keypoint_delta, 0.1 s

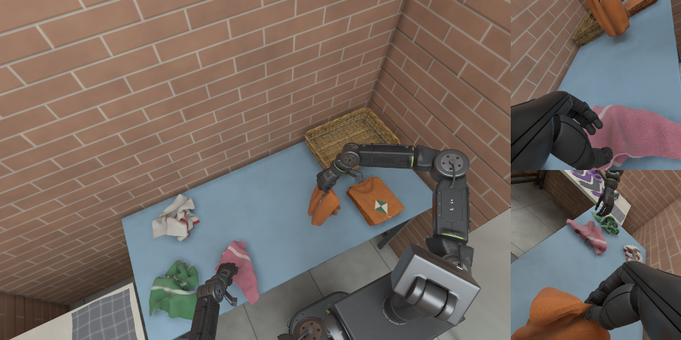R 209 1056 544, 12 99 5, -92 13 -37, 0, tips 11 33 104, 18 43 106, 2 41 107, -11 38 102, -23 40 92. L -176 1185 241, 0 100 0, -35 0 -94, 26, tips 13 -20 104, 18 -58 105, 3 -59 105, -11 -59 102, -24 -60 92. Base. Camera 1328, -6 85 52, 100 7 0

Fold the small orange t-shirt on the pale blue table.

R523498510496501492495500497t507539475i497477487m503485491r500501500 L500500500499499496502499504t500500500m500500500l500500500 B500500500
